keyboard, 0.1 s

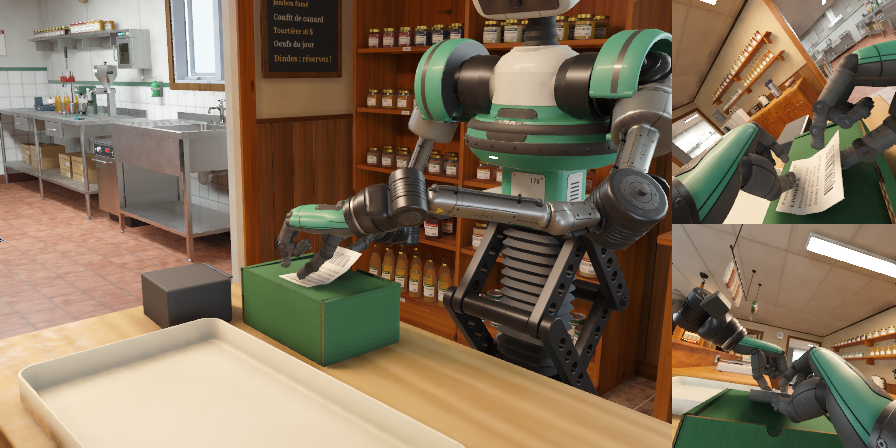R 5 272 1022, -40 42 -81, -57 -81 -15, 5, tips 15 33 125, 15 61 126, 6 43 74, -10 40 66, -21 39 60. L -63 287 969, -43 88 20, 80 47 -38, 6, tips 15 -32 124, 15 -62 125, 6 -43 75, -9 -40 66, -21 -39 60. Base. Camera 403, 0 22 97, 100 0 0

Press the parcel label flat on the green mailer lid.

R> x1 L> z22
